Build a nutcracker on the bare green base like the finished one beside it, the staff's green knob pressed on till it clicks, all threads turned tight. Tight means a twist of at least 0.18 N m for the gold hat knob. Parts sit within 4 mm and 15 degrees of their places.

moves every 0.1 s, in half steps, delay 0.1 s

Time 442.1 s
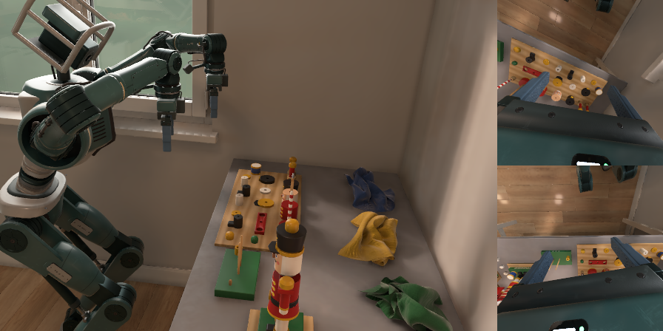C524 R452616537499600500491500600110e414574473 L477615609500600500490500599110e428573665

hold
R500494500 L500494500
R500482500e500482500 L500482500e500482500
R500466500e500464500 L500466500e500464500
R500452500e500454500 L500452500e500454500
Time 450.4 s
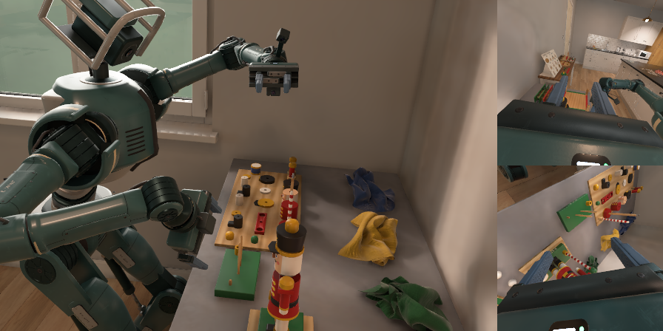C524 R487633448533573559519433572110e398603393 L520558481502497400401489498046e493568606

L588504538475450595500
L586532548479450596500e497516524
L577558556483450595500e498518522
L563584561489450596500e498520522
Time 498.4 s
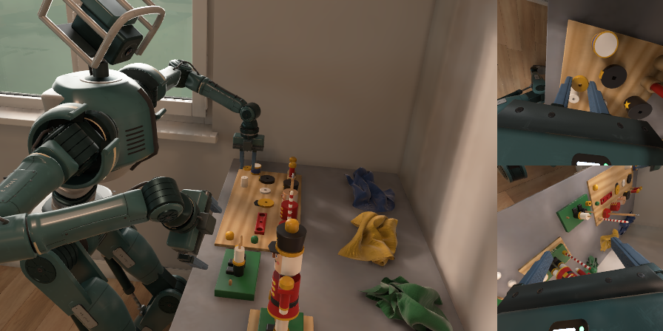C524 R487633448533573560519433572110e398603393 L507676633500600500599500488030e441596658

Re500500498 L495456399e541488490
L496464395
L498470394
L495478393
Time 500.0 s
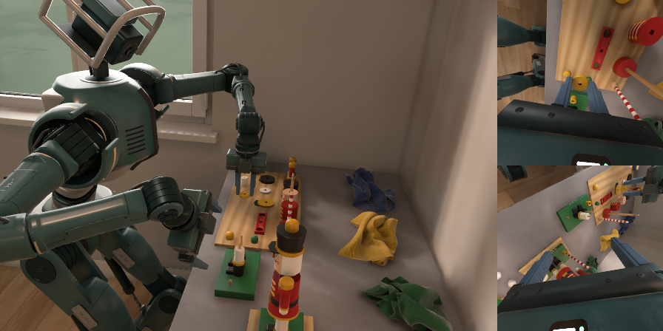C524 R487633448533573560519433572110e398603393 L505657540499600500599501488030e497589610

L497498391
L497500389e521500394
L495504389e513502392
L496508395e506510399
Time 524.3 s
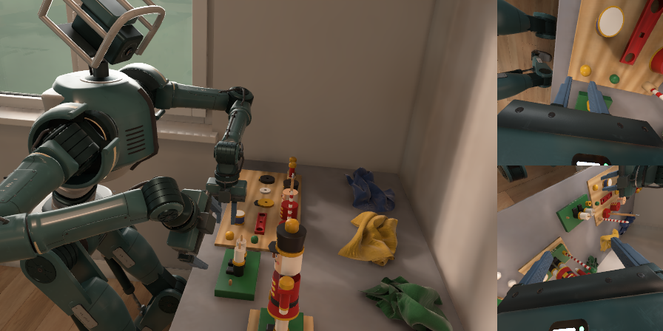C524 R487633448533573560519433572110e398603393 L492675535501600500599499489035e497605609

L523514562
L528512575
L529502581
L528492577500502502500
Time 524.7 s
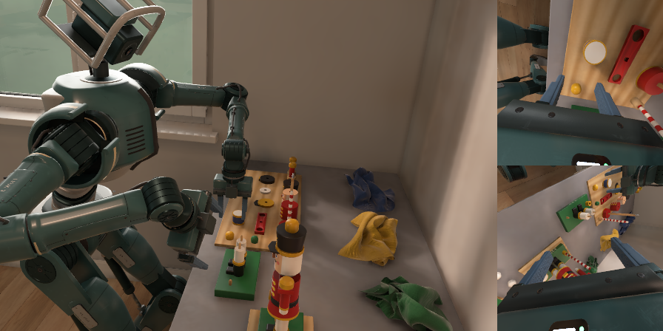C524 R487633448533573560519433572110e398603393 L497678548501600500599499489058e492605619

L523496560
L515508538
L506510520
hold
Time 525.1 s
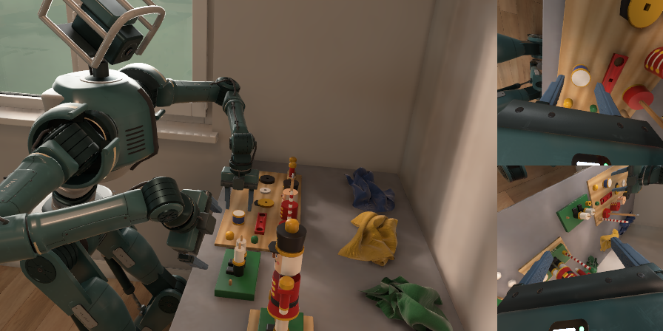C524 R487633448533573560519433571110e398603393 L501678559500600500599500488058e485603630

hold
hold
L500520498
L501538496e506512489
L501544496
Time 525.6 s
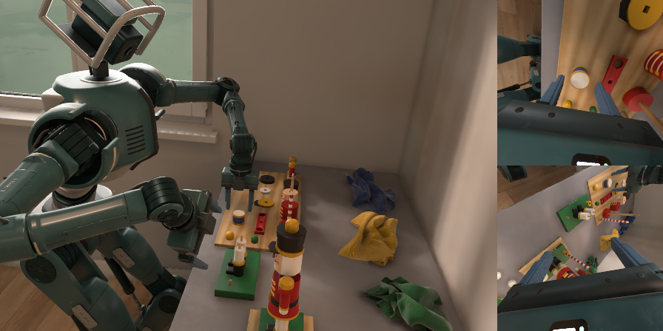C524 R487633448533573560519433572110e398603393 L501681559500600500599500488058e486605629

L500536498
L500522500
hold
hold
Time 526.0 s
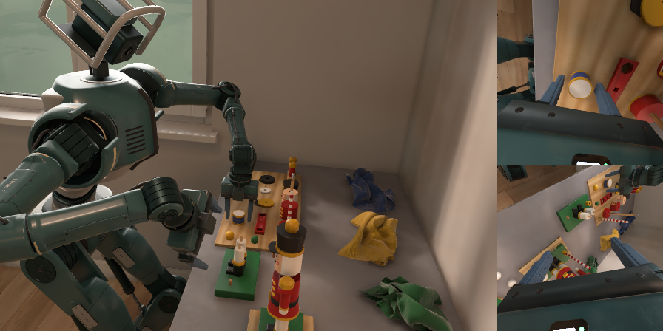C524 R487633448533573560519433572110e398603393 L501687559500600500599500488058e486607628

L500500500500498500473
hold
hold
hold
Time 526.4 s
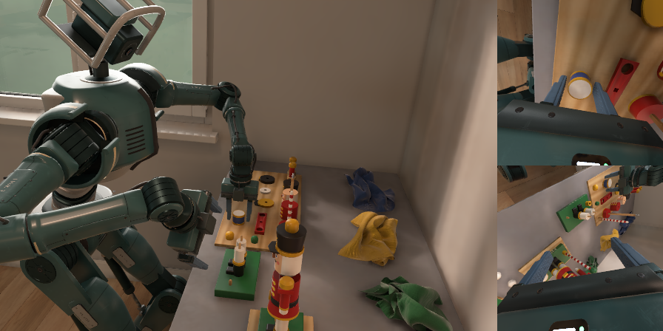C524 R487633448533573560519433572110e398603393 L501687559500600500599500489041e486607628

hold
hold
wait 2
L496478487
L489460471
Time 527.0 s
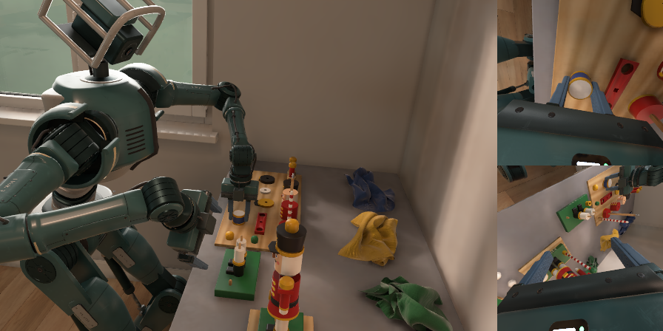C524 R487633448533573560519433572110e398603393 L501687559500600500599500489039e486607628

L479454441
L468464414500502500500
L465472399e548496414
L463478397
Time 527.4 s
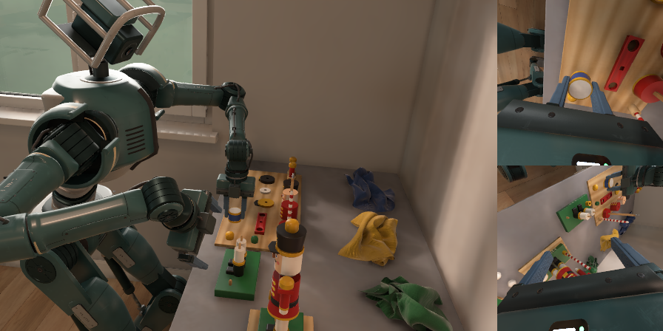C524 R487633448533573560519433572110e398603393 L496678544500600500599500488039e494606615

L461482397
L461484397
L464488395
L466490393
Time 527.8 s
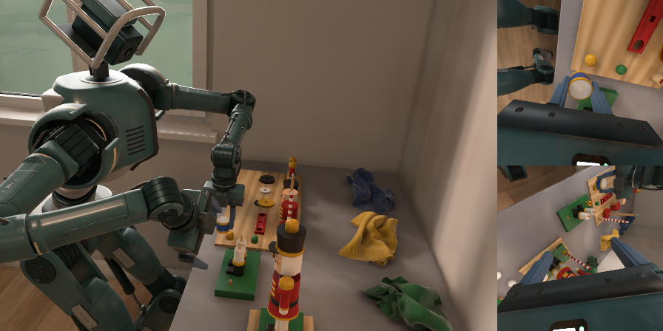C524 R487633448533573560519433572110e398603393 L488674522500600500599500488039e500607592

L470492392
L478494392
L495498391e486500393
L513502394
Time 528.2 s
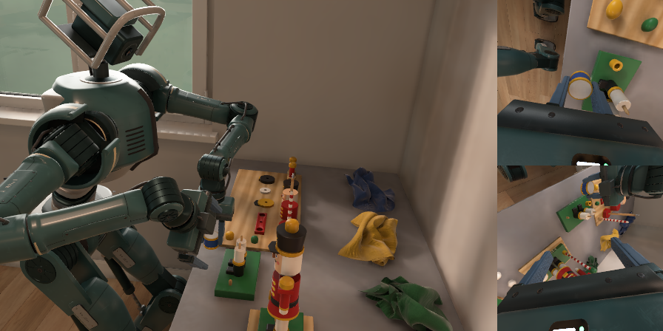C524 R487633448533573560519433572110e398603393 L483673502500600500599500488039e500609574

L539512408
L557518428
L566520456
L560516477
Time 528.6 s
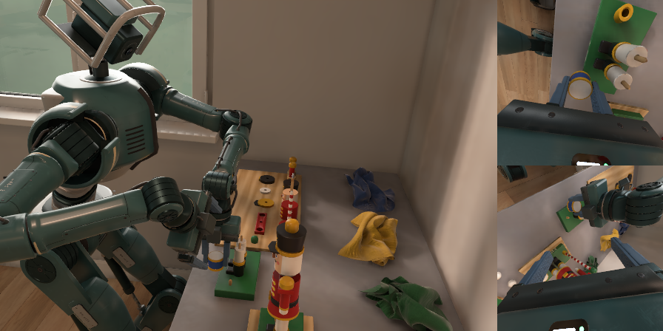C524 R487633448533573560519433572110e398603393 L492675481500600501599501488039e495610555

L538510491500500500500
L515504499500500500500
hold
hold
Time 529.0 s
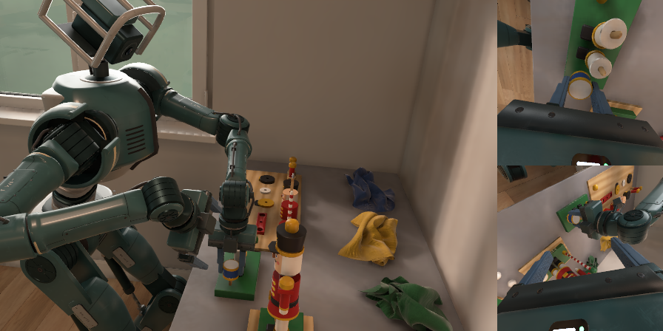C524 R487633448533573560519433572110e398603393 L498677479500600500599500488039e494611553

hold
hold
L500504500
L500508500
L500510500
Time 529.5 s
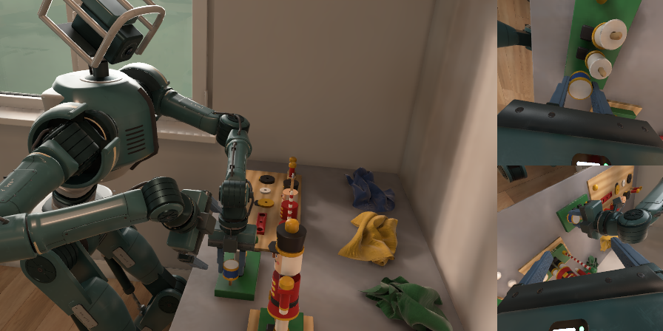C524 R487633448533573560519433572110e398603393 L498678479500600500599500488039e494611553

L500508500
L500508500
L500508500
L500510500
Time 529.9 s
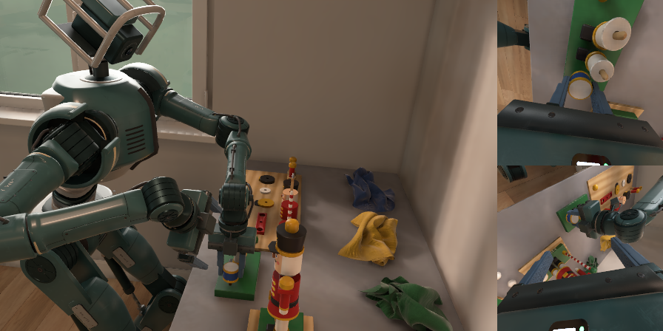C524 R487633448533573560519433572110e398603393 L498679479500600500599500488039e494612553

L500510500
L500508500
L500508500
hold
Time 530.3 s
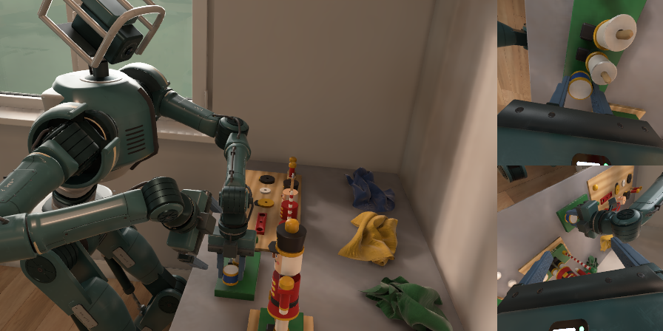C524 R487633448533573560519433572110e398603393 L498681479500600500599500488039e494613553

hold
hold
L500510500
L500518502
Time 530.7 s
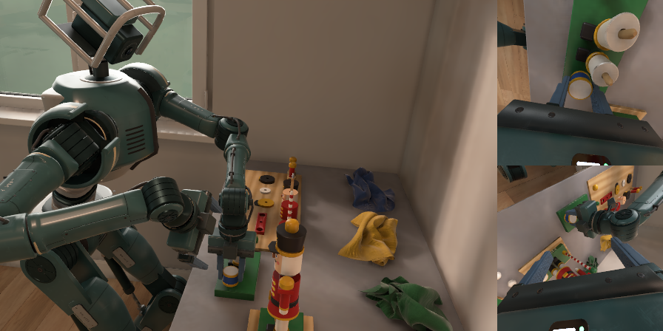C524 R487633448533573560519433572110e398603393 L498682479500600500599500488039e494613553

L500514502
hold
hold
L500502500500500500512
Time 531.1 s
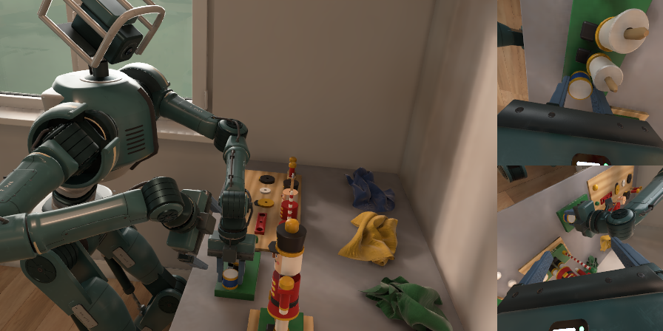C524 R487633448533573560519433572110e398603393 L498684479500600500599500488039e493615553

hold
hold
L500500500
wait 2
L502474500496490497500e509482506
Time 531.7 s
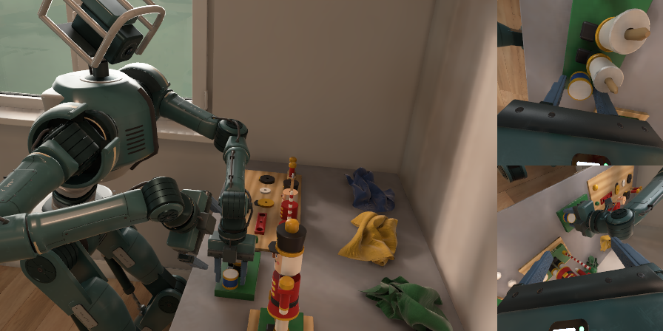C524 R487633448533573560519433572110e398603393 L498684479500600500599500488051e493615553

L502448500493480495500e517468520
L506430501489474492500
L507424504488470489500
L511422508488468489500
